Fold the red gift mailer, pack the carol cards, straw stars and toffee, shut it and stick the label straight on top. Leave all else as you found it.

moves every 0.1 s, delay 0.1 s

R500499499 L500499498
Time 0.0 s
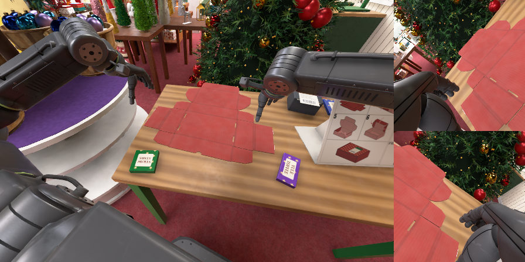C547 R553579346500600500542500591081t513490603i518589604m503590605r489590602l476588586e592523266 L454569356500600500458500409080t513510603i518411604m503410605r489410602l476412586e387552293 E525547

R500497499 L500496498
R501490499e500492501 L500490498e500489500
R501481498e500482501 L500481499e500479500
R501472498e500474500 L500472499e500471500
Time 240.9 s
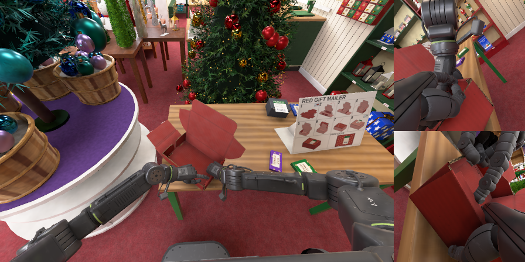C549 R520667325519595524420500560005t512531604i517549605m503549604r490548602l477548592e597595280 L497656313531595508409532475000t528435580i523403600m504466554r492468549l481468546e410616254 E497549

L499488495500494503500t499500500i499520506
L499489491500488502500t500500499i500517504
L500491488500484500500i500513502
L501494489501483499500i502492498
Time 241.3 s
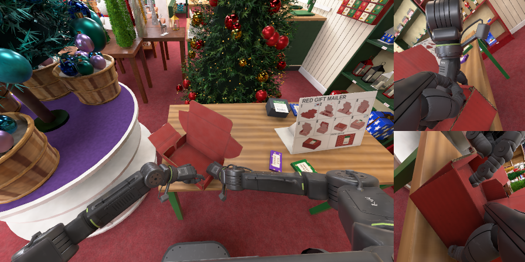C549 R520667325519595524420501561005t512531604i518549604m503548604r490548602l477547592e597595280 L497653311528595511412530465000t527435579i522423606m504466554r492468549l481468546e409617249 E497549

L502497490501484499500i502486497
L502499492501486499500i502487497
L502500492501487500500i501493498
L503501492501487500500
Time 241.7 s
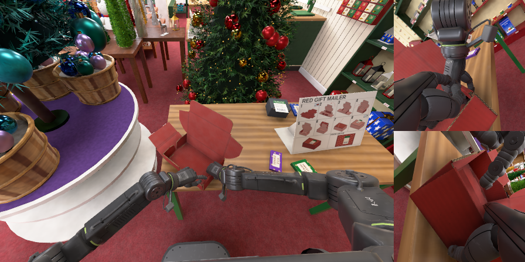C549 R520667325519595524420501561005t512531604i518549604m503548604r490548602l477547592e597595280 L497652309527595516419532451000t528435579i524410603m504466554r492468549l481468546e411620242 E497549

L503501493501487499500i500499499
L503501493501487499500
L503501493501487499500
L504502493501485499500
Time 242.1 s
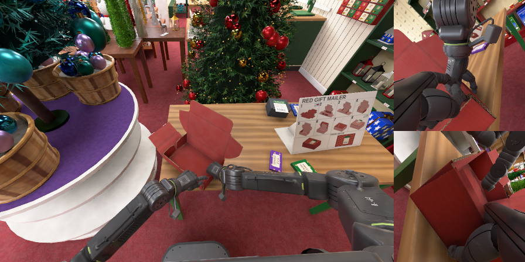C549 R520667325519595524420501561005t512531604i518549604m503548604r490548602l477547592e597595280 L498653307525594522429533438000t528435579i524408602m504466554r492468549l481468546e419624230 E497549

L505502492501484499500
L503502494501487500500
Rt500514495
hold
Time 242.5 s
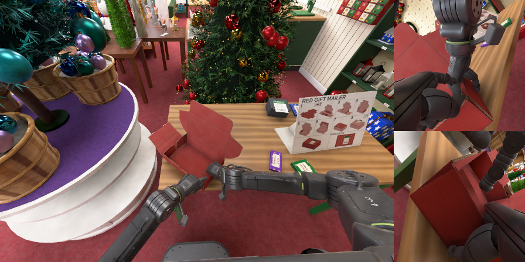C549 R520667325519595524420501561005t512531604i518549604m503548604r490548602l477547592e596595281 L499653305522594526439534428000t528435579i524408602m504466554r492468549l481468546e428626220 E497549

L500500499
hold
L500500499
L500502500
L500505500
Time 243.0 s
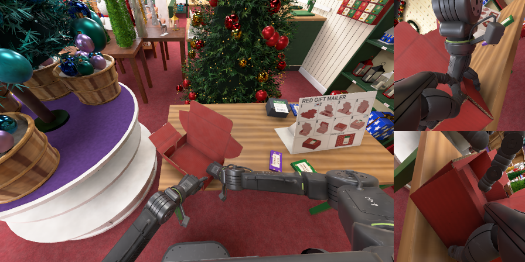C549 R520667325519595524420501561005t512531604i518549604m503548604r490548602l477547592e597595280 L499653305522594526439534428000t528435579i524408602m504466554r492468549l481468546e428626220 E497549

L500507500
L499507500
L499507499
Rm501494497 L499507499
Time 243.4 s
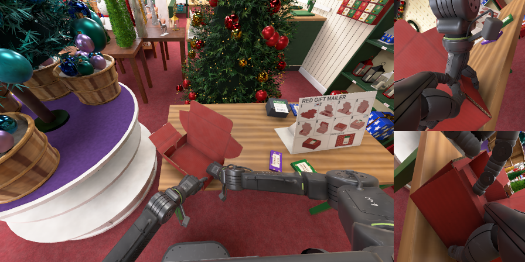C549 R520667325519595524420501561005t512531604i518549604m503548604r490548602l477547592e597595280 L499656306522594526439534428000t528435579i524407601m504466554r492468549l481468546e428626220 E497549

L499509498500500500500
L499510498i500502501
L499510498i500505503
L500509498i501507503
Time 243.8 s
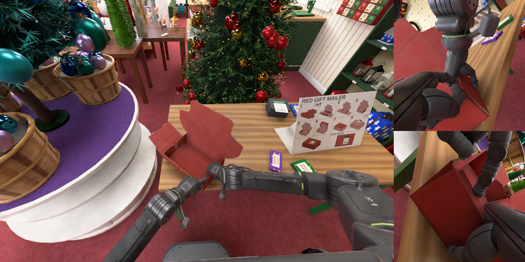C549 R520667325519595524420501561005t512531604i518549604m504548604r490547602l477547592e597595281 L499657306523593527440536429000t528435579i524401599m504466554r492468549l481468546e427626220 E497549

L500509499i501509504
L500508499i502508504
L500504499i502507502
Li502506502
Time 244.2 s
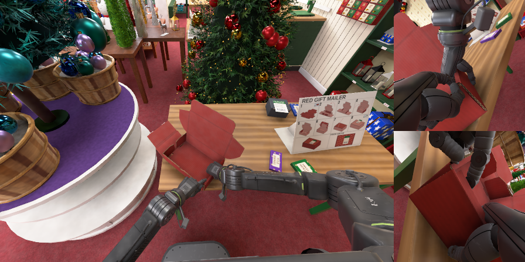C549 R520667325519595524420500561005t512531604i518548604m504548604r490547602l477547592e597595280 L499660305523594527440535428000t527433577i523406602m504466554r492468549l481468546e427626219 E497549

Lt500501503i502506502
Rm500495498r500498500 Lt500502504i503504501
Lt500502505
Lt500503505
Lt500503506i503503501
Lt499504507
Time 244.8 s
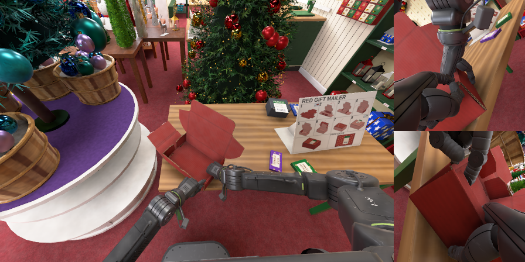C549 R520667325519595524420500561005t512531604i518548604m504548604r489547603l477547592e597595280 L499660305523594527440535428000t528433576i523410602m504466554r492468549l481468546e428626219 E497549

L499500501i504502501
L497496503t499505508
L494487505499502501500i504501500
L493479506498505501500t500505507i504501500
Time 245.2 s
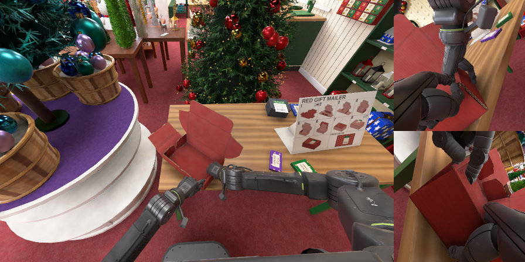C549 R520667325519595524420500561005t512531604i518548604m504548604r489548603l477547592e597595280 L497658306522594526440535428000t527435581i525411603m504466554r492468549l481468546e426626221 E497549

Ri500495498m500495497r500497499 L489482509497510503500t500502502i502500500
L486489514496514506500t500498497i499498499
L482496521495517507500t500497495i497497499
L482498526495520507500
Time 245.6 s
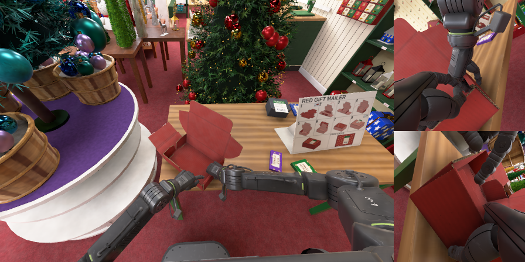C549 R520667325519595524420501561005t512531604i518548604m503548604r489547603l477547592e597595280 L493654310520596519428528436000t527435581i526409602m504466554r492468549l481468546e417623233 E497549

L485494529496521505500
L490490530496522503500
L495489531497522501500
L498492533498521500500
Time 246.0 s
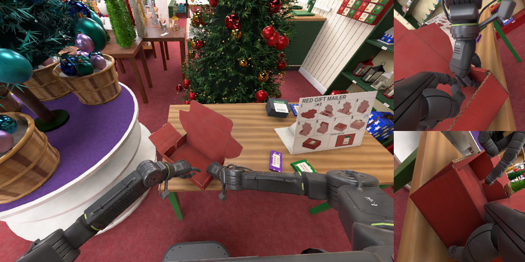C549 R520667325519595524420501561005t512531604i518548604m503548604r489547603l477547592e597595280 L490652320519598510413521456000t527435579i524408602m504466554r492468549l481468546e410616253 E497549

L495505539500520501500
L491518546501518503500
L487528550502516504500
L486531549502515504500
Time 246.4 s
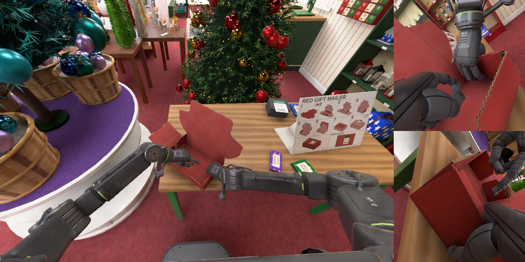C549 R520667325519595524420501561005t512531604i518548604m503548604r489547603l477547592e597595280 L488655333519598506405519474000t527435579i524408602m504466554r492468549l481468546e412612265 E497549

L490530535502513503500
L496529520501511502500
L499529509499511501500
L500527505498510500500
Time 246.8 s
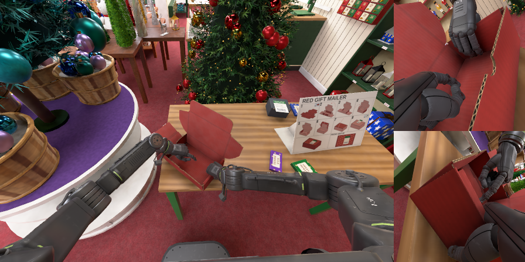C549 R520667324519595524420501561005t512531604i518548604m503548604r489547603l477547592e597595280 L485667345517599503402517491000t527434579i524408602m504466554r492468549l481468546e426608278 E497549

L501518502498508499500
L501509500
hold
hold
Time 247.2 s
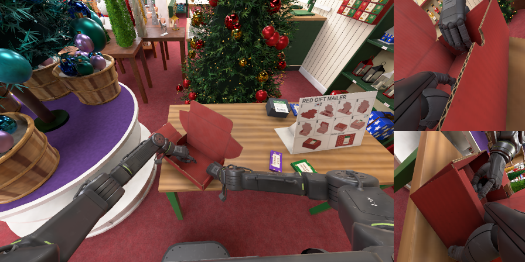C549 R520667325519595524420501561005t512531604i518548604m503548604r489547603l477547592e597595280 L485672346518598500402518498000t527434579i524407602m504466554r492468549l481468546e432607282 E497549

hold
R499500499503500498500 L500502498
R499500499505500496500 L500503498
R499501498507500495500
R499501498507500495500
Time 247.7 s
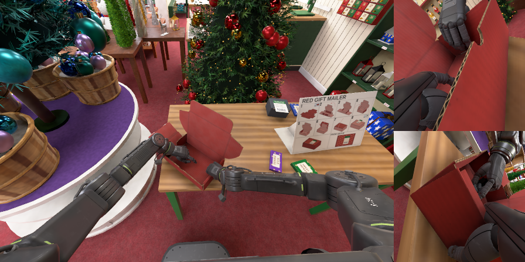C549 R520667325522594527421501561005t512531604i518548604m503548604r489547603l477547592e596597280 L485672346518598500402518498000t527434579i524406601m504466554r492468549l481468546e432607282 E497549

R499502498507500494500
R499502498507500494500r501496499 Li500502501
R499503498507500494500i499496499 Li500503501
R499503498507499495500
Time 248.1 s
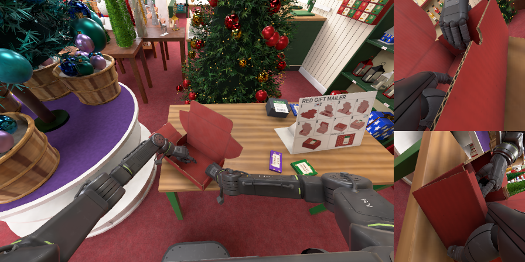C549 R520667325527591532421502561005t513530604i518548604m503547604r489547603l477547592e594598280 L485672346519598500402519498000t527434579i524406601m504466554r492468549l481468546e432607283 E497549

R500503498506499496500t499516494r500498499
Rt498516494 L500502499i501503501
hold
Rm501497499
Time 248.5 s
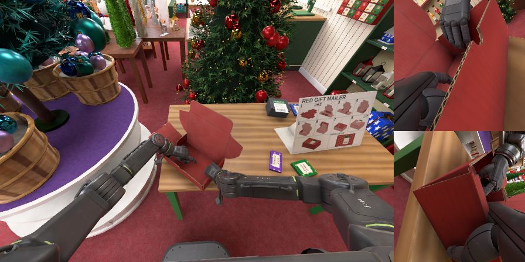C549 R520667325529589535421502561005t513529604i517547604m503547603r489546603l477547592e594599279 L485672346519598500402519498000t527434579i524407601m504466554r492468549l481468546e432607283 E497549

Li500504502
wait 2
R500505498t497514495i500498499m500498499 L501501500501504504500
Rt497513495 L501500502501508506500i500505501
R500506498i500499499 L502499504501511507500
R501507498t497512496m500499500 L502499505501513508500
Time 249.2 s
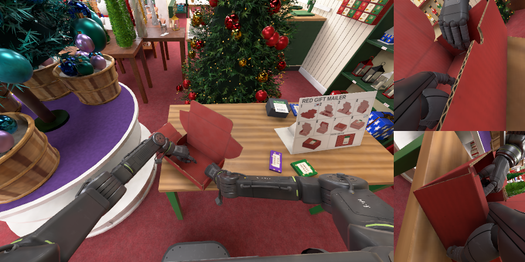C549 R520667325529589535421502561005t513529605i517547604m504547604r489546603l477547592e594599280 L485672346516599500401516503000t527434579i524407601m504466554r492468549l481468546e435605286 E497549

L502498506502514509500i500505502
R501508498t501514495i500498499m499500500 L502498506502514509500
R501509498 L502499505501513509500
L503499505501512508500
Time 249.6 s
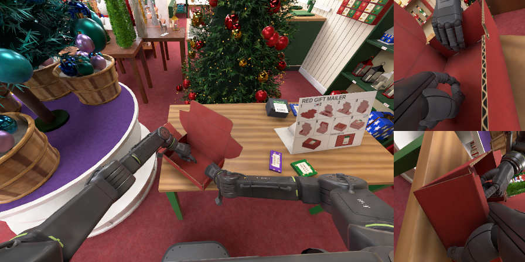C549 R520667325529589535421502561006t513529605i517547604m504547604r489546602l477547592e594599280 L486671349508600500402508519000t527434579i524407601m504466554r492468549l481468546e444598292 E497549

R501509498t501513496i500499500 L502499504501510507500
L501500501501508506500i500506503e540472513
L500500499
R501509498 Le517488504
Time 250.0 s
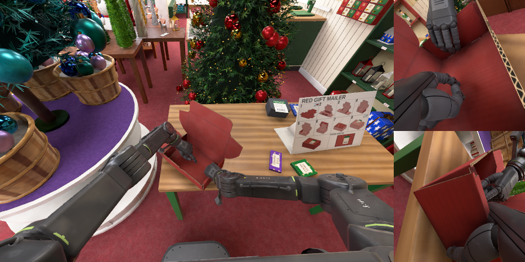C549 R520667325529589535421502562006t513529605i517547604m503547604r489546602l477547592e593599280 L486670350503600500405503530000t527434579i524407602m504466554r492468549l481468546e456589298 E497549

L499502498i501506502
Li501506502
Li501506502
hold
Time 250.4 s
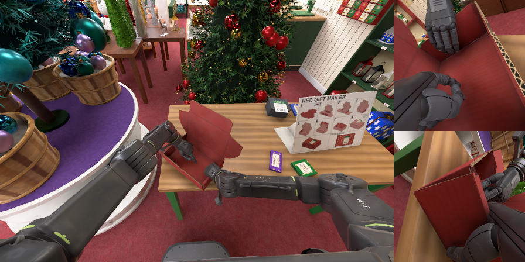C549 R520667325529589535421502561006t513529605i517547604m503547604r489546602l477547592e593599280 L486670350502600499405502530000t527434579i523408603m504466554r492468549l481468546e458588298 E497549

Li501506501
Le496504498
L498500499498496500500i502505501e473519490
L496497497496491499500
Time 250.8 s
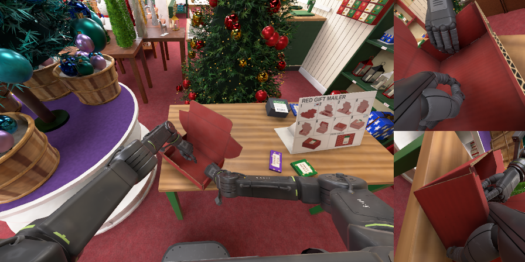C549 R519667325529589535421502561006t513529605i517547604m503547604r489546602l477547592e593599280 L486670350502600499404502529000t527434579i525409602m504466554r492468549l481468546e455590298 E497549

L494493495494486498500i501504501
L493486493492483496500i500503501
L493479492491480495500i499499500e453514485
L492473492490479494500i499496499e452508486
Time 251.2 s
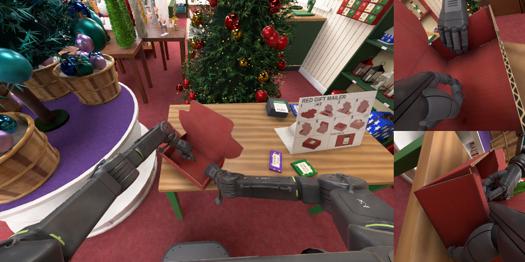C549 R520667325529589535421501561006t513529605i517548604m503547604r489546602l477547592e593599280 L485666348506599491401507511000t527434579i525412603m504466554r492468549l481468546e439599292 E497549

L491470492489478494500i499496499
R501509498 L489468493488478493500
L488467496488478493500
L485469499489478493500
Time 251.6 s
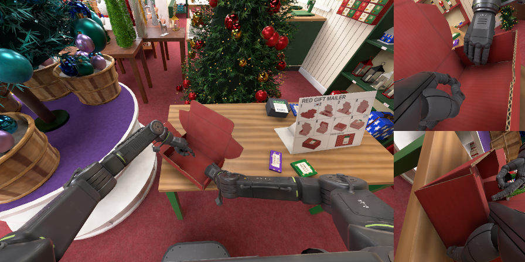C549 R520668325529589536421501561006t513529605i517548604m503547604r489546603l477547592e594599280 L482655346516597481402513484000t527434579i524408602m504466554r492468549l481468546e424600287 E497549

L483472502489478494500
L481477503489478494500
L481480504489478494500
L481485505489479494500
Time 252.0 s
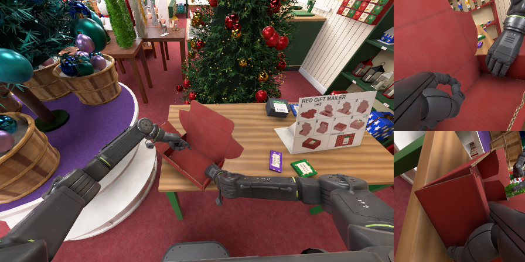C549 R520668325529589536421501561006t513529605i517548604m503547604r489546603l477547592e594599280 L477646347528593475411516457000t527434579i524408602m504466554r492468549l481468546e415600282 E497549

L482489505489479494500
L484492505489479494500
L485495504489478494500
L487497503489478494500
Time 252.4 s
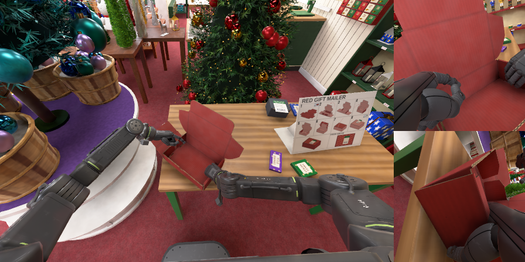C549 R520668325529589536421501561006t513529605i517548604m503547604r489546603l477547592e594599280 L471643348541587472426514434000t527434579i524408602m504466554r492468549l481468546e410601278 E497549

L488499503490478494500
L490501502490479494500
L492502501490480494500
L496502500493486496500
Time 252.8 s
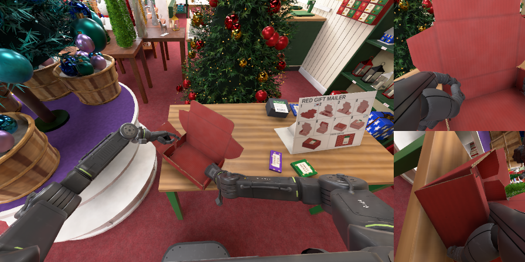C549 R520668325529589536421501561006t513529605i517548604m503548604r489546603l477547592e594599280 L468642349553581473444510418000t527434579i524408602m504466554r492468549l481468546e407602274 E497549

hold
L500500500
hold
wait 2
Lt501509510i499496498m500500505r500501501
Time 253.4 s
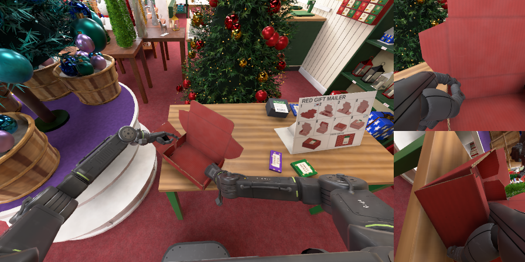C549 R520668325529589536421501561006t513529605i517548604m503548604r489546603l477547592e594599280 L468643349557578475452507413000t527434579i524408602m504466554r492468549l481468546e405603272 E497549

Lt499536525i497490494m500492525r499500516l501502505
Lt493571522i495485490m500464541r498480541l499496528
Lt488579503i495487490m500433532r498438542l496465542
Lt488558490i496491493m499436512r499423520l490431522
